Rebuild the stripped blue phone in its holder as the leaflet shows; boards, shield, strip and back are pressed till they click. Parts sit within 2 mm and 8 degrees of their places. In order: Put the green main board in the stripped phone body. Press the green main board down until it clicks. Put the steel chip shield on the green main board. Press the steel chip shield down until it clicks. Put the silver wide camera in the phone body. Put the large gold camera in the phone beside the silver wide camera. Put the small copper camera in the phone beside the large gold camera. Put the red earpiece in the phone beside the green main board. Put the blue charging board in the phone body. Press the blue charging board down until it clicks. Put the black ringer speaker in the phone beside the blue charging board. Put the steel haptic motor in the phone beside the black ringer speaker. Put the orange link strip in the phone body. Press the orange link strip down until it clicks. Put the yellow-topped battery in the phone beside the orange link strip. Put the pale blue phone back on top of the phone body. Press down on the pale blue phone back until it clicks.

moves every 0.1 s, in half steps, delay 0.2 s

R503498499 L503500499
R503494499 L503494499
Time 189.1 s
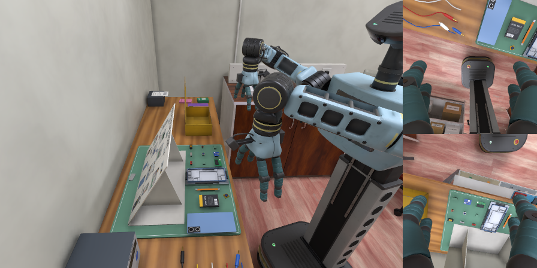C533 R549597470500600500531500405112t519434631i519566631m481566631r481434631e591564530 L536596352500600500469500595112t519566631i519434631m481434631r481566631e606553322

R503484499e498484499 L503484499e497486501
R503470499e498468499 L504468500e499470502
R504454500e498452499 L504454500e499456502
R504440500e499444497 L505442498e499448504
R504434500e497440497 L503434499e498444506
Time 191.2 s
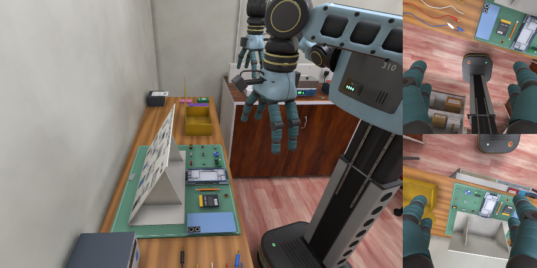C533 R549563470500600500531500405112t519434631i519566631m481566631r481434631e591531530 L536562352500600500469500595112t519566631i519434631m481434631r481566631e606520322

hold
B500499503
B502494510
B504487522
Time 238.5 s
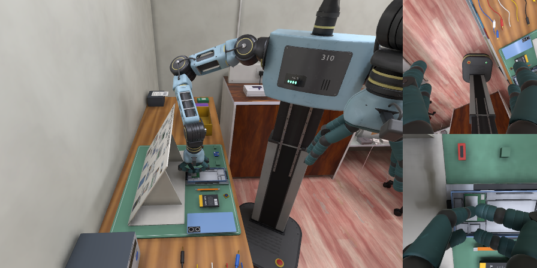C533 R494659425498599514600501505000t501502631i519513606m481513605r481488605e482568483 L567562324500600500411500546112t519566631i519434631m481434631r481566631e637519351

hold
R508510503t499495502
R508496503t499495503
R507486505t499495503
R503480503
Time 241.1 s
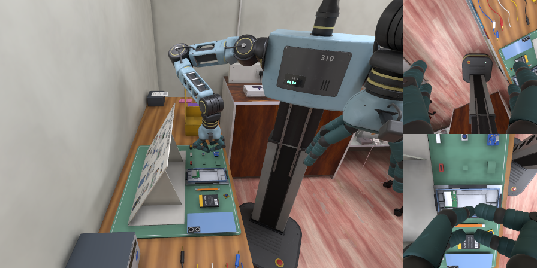C533 R509634430499599514600500505000t501500633i519513606m481513605r481488605e480557489 L566562323500600500411500546112t519566631i519434631m481434631r481566631e637520351

B489501457
B485501444
B483501435
B482502432
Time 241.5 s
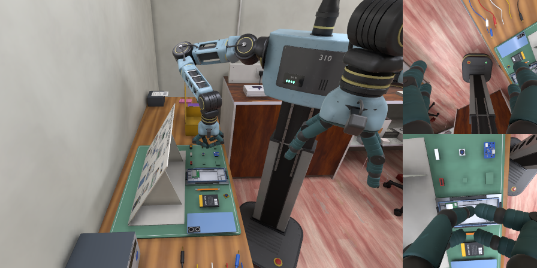C533 R509634440500599514600500497000t501500633i519513606m481513605r481488605e484557499 L557562329500600500415500553112t519566631i519434631m481434631r481566631e632519351

B483502434
B485502443
B488501455
B493501472
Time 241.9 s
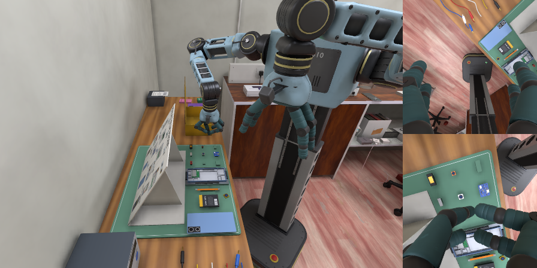C533 R511634466503599514597500478000t501500633i519513606m481513605r481488605e498557527 L538561348500600500427500569112t519566631i519434631m481434631r481566631e615519353

B497500487
B499498487
B498495473
B496492455
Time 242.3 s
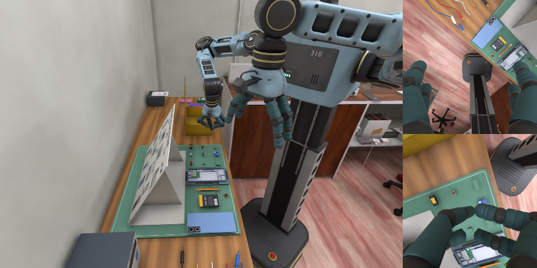C533 R514634474504599513596500470000t501500633i519513606m481513605r481488605e507557539 L531562355500600500433500574112t519566631i519434631m481434631r481566631e607520356

B494490441
B493489433
B492489432
B493490436
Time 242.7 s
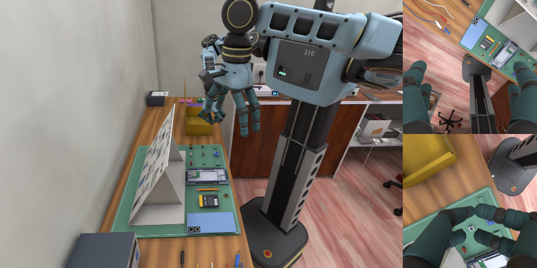C533 R515634491506599513591500458000t501500633i519513606m481513605r481488605e515557554 L516562370500600500443500582112t519566631i519434631m481434631r481566631e594519360

B494492446
B496494460
B498496478
B500498488
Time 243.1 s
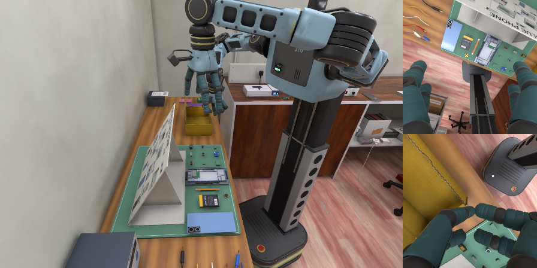C533 R520634513508599511582500443000t501500633i519513606m481513605r481488605e533557576 L500562394500600500459501591112t519566631i519434631m481434631r481566631e574520371

B502497483
B505493467
B507489451
B508486439
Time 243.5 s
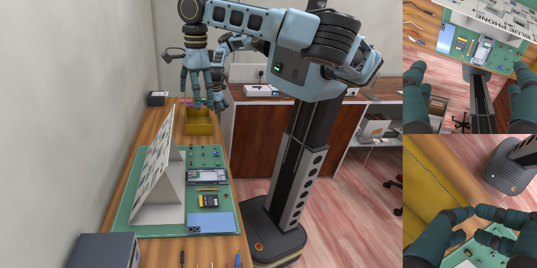C533 R522634518509599511579500438000t501500633i519513606m481513605r481488605e538557581 L495562400500600500464500593112t519566631i519434631m481434631r481566631e568520374

B509484433
B509484432
B508485437
B507488447
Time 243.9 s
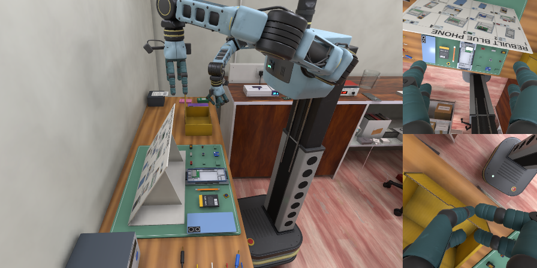C533 R525634539511599509566500425000t501500633i519513606m481513605r481488605e552557596 L478562428500600500481500598112t519566631i519434631m481434631r481566631e547520387

B505492462
B502496479
hold
hold
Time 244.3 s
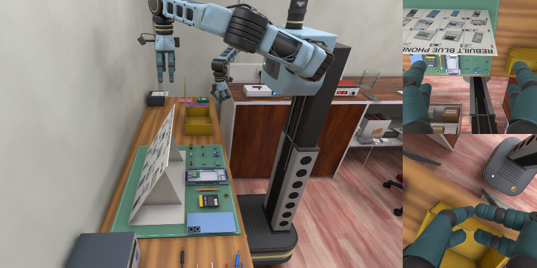C533 R531635554512599508555500417000t501500633i519513606m481513605r481488605e567557608 L469562450500600499494501600112t519566631i519434631m481434631r481566631e529519402

hold
hold
hold
hold
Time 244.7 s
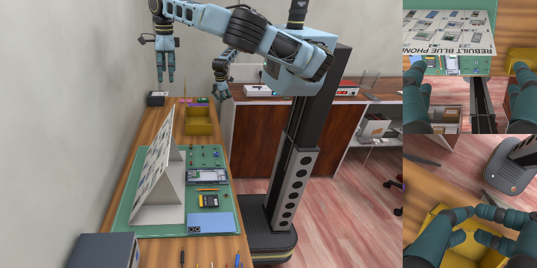C533 R532634553512599508555500416000t501500633i519513606m481513605r481488605e568557609 L469562450500600500495500600112t519566631i519434631m481434631r481566631e528520403

hold
hold
hold
hold
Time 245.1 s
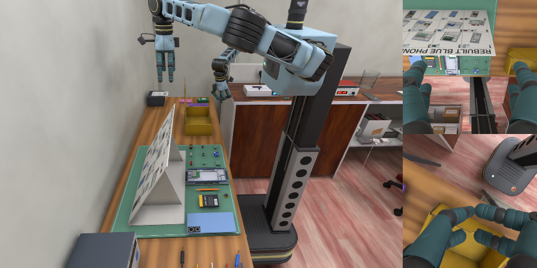C533 R532634554512599508555500416000t501500633i519513606m481513605r481488605e568557609 L469562451500600500495500600112t519566631i519434631m481434631r481566631e528520403

hold
hold
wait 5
L505502498500502500500t500499500i500501500m500501500r500499500
L517518500500510500500t500488500i500512500m500512500r500488500
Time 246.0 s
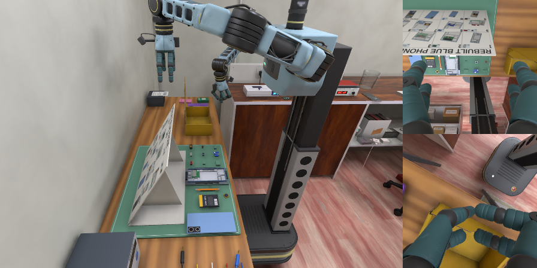C533 R532634554512599508555500416000t501500633i519513606m481513605r481488605e568557609 L469562450500600500495500600112t519566631i519434631m481434631r481566631e528520403

L533536504500520500500
L549558505500530500500t500489500i500511500m500511500r500489500
L559572507500538500500t500489500i500511500m500511500r500489500
L566580507500542500500t500489497i500511499m500511499r500489499
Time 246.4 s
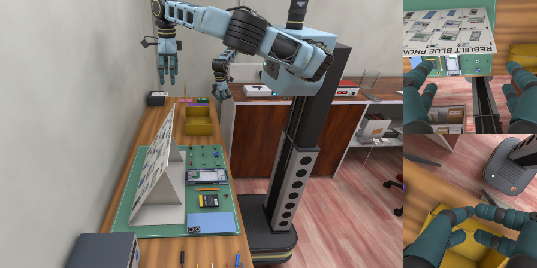C533 R532634554512599508555500416000t501500633i519513606m481513605r481488605e568557609 L472566451500600500502500600095t519555631i519444631m481444631r481556631e529520401

L567582508501544498500t500489493i500511495m500511495r500489495
L569584508501544498500t500485485i500511488m500511488r500488488
L567584510501544498500t500485483i500516482m500516482r500484482
L565586509501544498500t500488487i500514485m500514485r500486485
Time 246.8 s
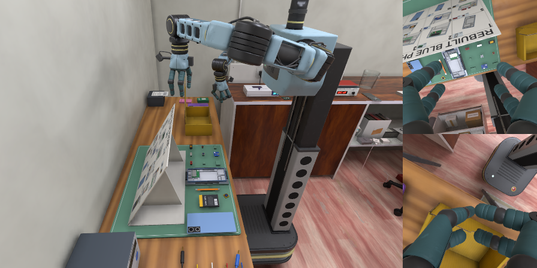C533 R532634554512599508555500416000t501500633i519513606m481513605r481488605e568557609 L482579452500600499526501596068t519541627i519457629m481457629r481543629e530525394

L559586509501544498500t500492492i500511489m500511489r500490489
L550588508502544501500t500492496i500509493m500509493r500491493e503528486
L543592510502544501500t500491498i500508496m500508496r500492496e498532493
L535596509502544501500t500493499i500509498m500509498r500491498e493538502
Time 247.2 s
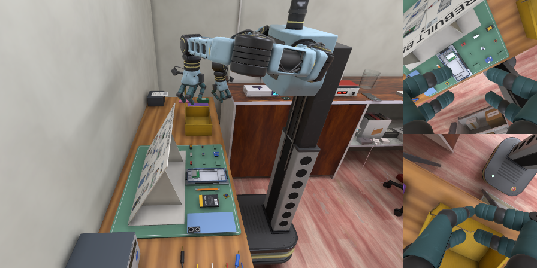C533 R532634554512599508555500416000t501500633i519513606m481513605r481488605e568557609 L493594454500600499551501586036t519525611i519473612m481473612r481527612e531531389

L527598508501544498500t500495500i500506499m500506499r500494499e489544507
L521600506500544500500t500496500i500506500m500506500r500494500e491542507
L517598506500542500500t500498499i500503498m500503498r500497498
L517598506502542501500t500494496i500508495m500508495r500492495
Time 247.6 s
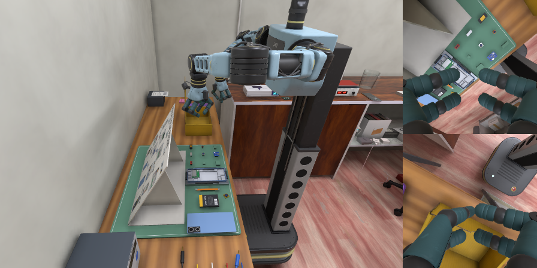C533 R532634554512599508555500416000t501500633i519513606m481513605r481488605e568557609 L498611455500600499571500570019t519517609i519482609m481482609r481518609e531537388

L515594506502542501500t500499500i500502500m500502500r500498500
L517598506502544501500t500501501
L517602506502544501500
L517602506500544500500i500499501m500499501r500501501
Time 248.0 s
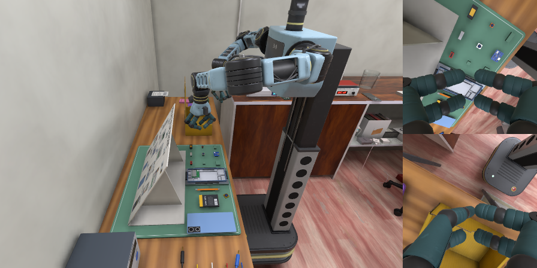C533 R532634554512599508555500416000t501500633i519513606m481513605r481488605e568558609 L501628457500600500587500550010t519513608i519487607m481487607r481513607e529545390

L517602506499544502500
L514594507501544503500
L514590507502542501500
L511588504502534501500
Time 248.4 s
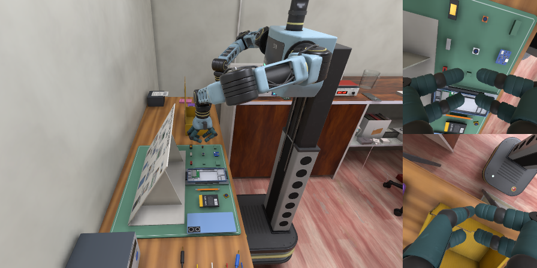C533 R532634554512599508555500416000t501500633i519513606m481513605r481488605e568558609 L503646458500600499597500525013t519515609i519486609m481486609r481514609e527553394

L508584503502526501500
L504560500
L503530499
hold
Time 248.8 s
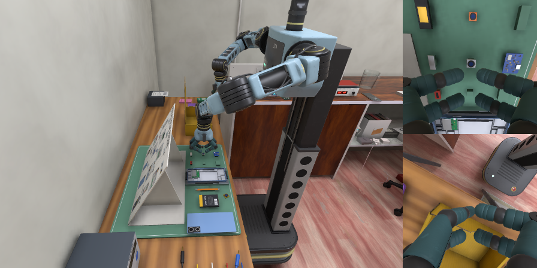C533 R532634554512599508555500416000t501500633i519513606m481513605r481488605e568558609 L504659459500600500600500507013t519515609i519486609m481486609r481514609e527562399

L503500499499500502500
hold
hold
hold
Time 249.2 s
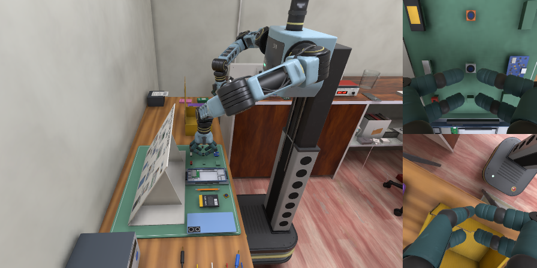C533 R532634554512599508555500416000t501500633i519513606m481513605r481488605e568558609 L505663459500600500600500504013t519515609i519486609m481486609r481514609e527564400

hold
hold
L503498497
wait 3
L503504497
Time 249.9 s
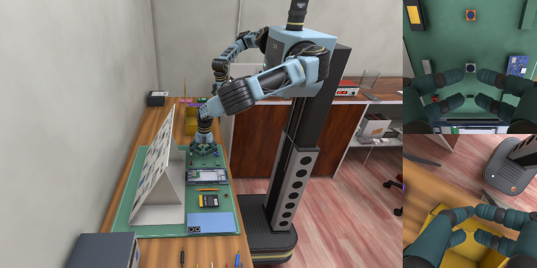C533 R532634554512599508555500416000t501500633i519513606m481513605r481488605e568558609 L505663459500600500600500504013t519515609i519486609m481486609r481514609e527564400

L504510495500498500500
L504516495
L503516497
L503514497
L503510499
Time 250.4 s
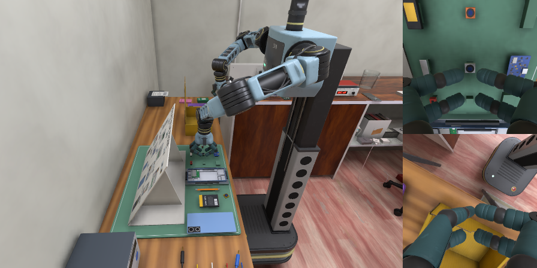C533 R532634554512599508555500416000t501500633i519513606m481513605r481488605e568558609 L505664458500600500600500505013t519515609i519486609m481486609r481514609e527564400

L503506499
hold
hold
hold
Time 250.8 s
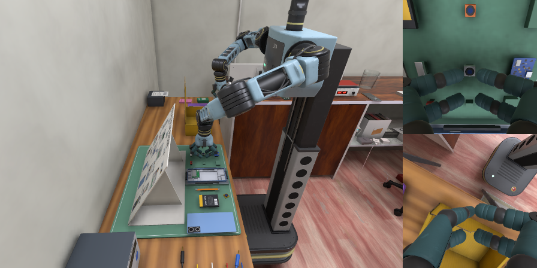C533 R532634554512599508555500416000t501500633i519513606m481513605r481488605e568558609 L505666458500600500600500505013t519515609i519486609m481486609r481514609e527566401

Lt500495500i500505500m500505500r500495500
hold
Lt500495500i500505500m500505500r500495500
Lt500495500i500505500m500505500r500495500
Lt500495500i500505500m500505500r500495500
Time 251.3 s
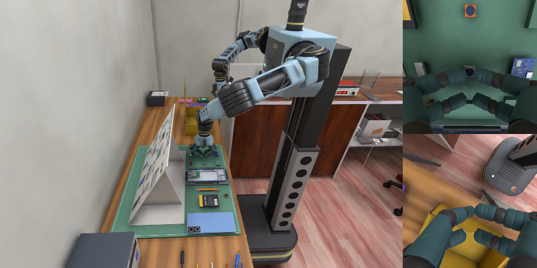C533 R532634554512599508555500416000t501500633i519513606m481513605r481488605e568558609 L505667458500600500600500505005t519511609i519489609m481489609r481511609e527566401

Lt500495500i500505500m500505500r500495500
Lt500499499i500502499m500502499r500498499
Lt500497498i500505497m500505497r500495497
hold
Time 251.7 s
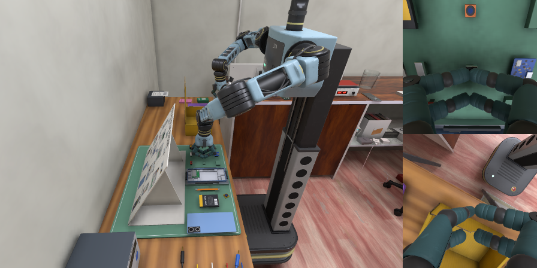C533 R532634554512599508555500416000t501500633i519513606m481513605r481488605e568558609 L505666458500600500600500505000t519506609i519493610m481493610r481507610e527566401

Li500505497
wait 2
Lt500498498i500503497m500503497r500497497
Lt500503500i500498499m500498499r500502499
Lt500507500i500493500m500493500r500507500
Lt500508500i500492500m500492500r500508500
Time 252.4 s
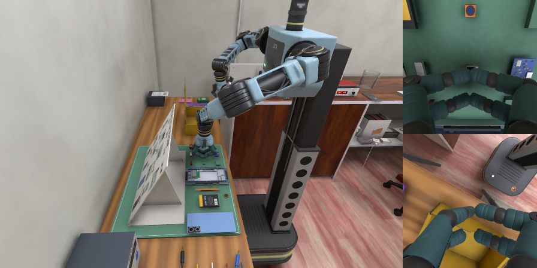C533 R532634554512599508555500416000t501500633i519513606m481513605r481488605e568558609 L505667458500600500600500505000t519506609i519494609m481494609r481506609e527566401

hold
Lm500496500r500504500
hold
Li500499500
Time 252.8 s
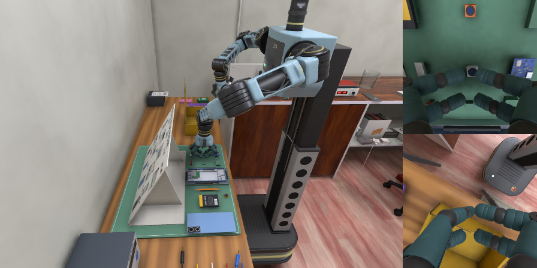C533 R532634554512599508555500416000t501500633i519513606m481513605r481488605e568558609 L505667458500600500600500505011t519514609i519486609m481486609r481514609e527566401

L501496498
L501492498
L501486498
L503478499
L503478499
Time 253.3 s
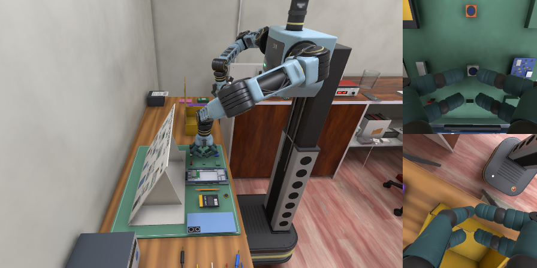C533 R532634554512599508555500416000t501500633i519513606m481513605r481488605e568558609 L505666458500600500600500505013t519514609i519485609m481485609r481515609e527566401

hold
hold
L503498499
hold
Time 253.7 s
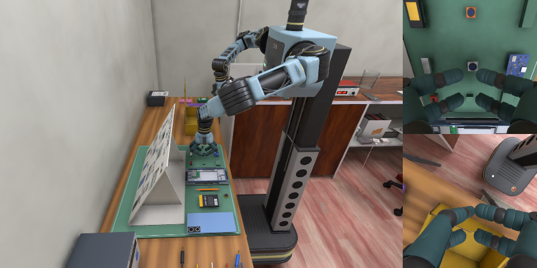C533 R532634554512599508555500416000t501500633i519513606m481513605r481488605e568558609 L505663458500600500600500505013t519514609i519485609m481485609r481515609e527564400

hold
L505494498500484500500t500503500i500497500m500497500r500503500
L507488498500470500500
L510488497499458502500
L512490496499456502500
L517496495499454502500
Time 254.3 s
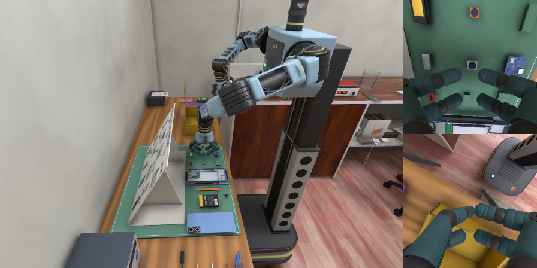C533 R532634554512599508555500416000t501500633i519513606m481513605r481488605e568558609 L505662458500600500599500516018t519517609i519483609m481483609r481517609e527564399

L516502497497454501500
L513512499497458501500
L510518497497464501500
L505516498500476500500
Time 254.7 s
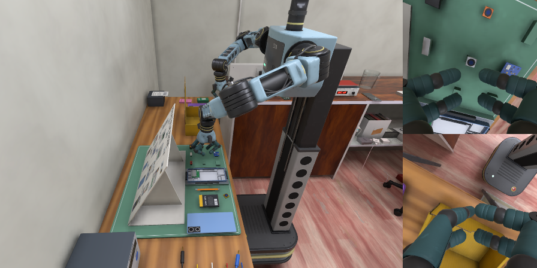C533 R532634554512599508555500416000t501500633i519513606m481513605r481488605e568558609 L507661458499600499591501542019t519517609i519482609m481482609r481518609e528564398

L503508499500488500500
L503502499
hold
hold
